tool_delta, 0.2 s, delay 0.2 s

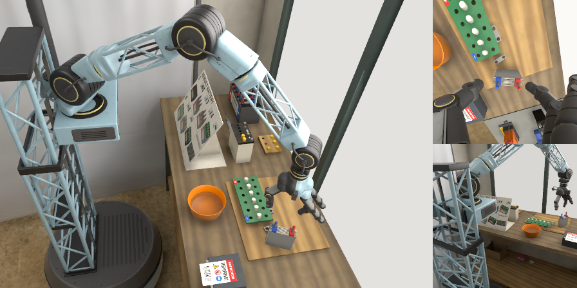R 324 973 737, -1 100 1, 98 1 -21, 88, tips 0 -57 176, 30 125 157, 0 54 178, -30 122 159. Base. Camera 1168, 5 68 73, 100 -8 0

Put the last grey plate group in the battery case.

R466511514499499502499t500500500i500500499r500504496 B500500500
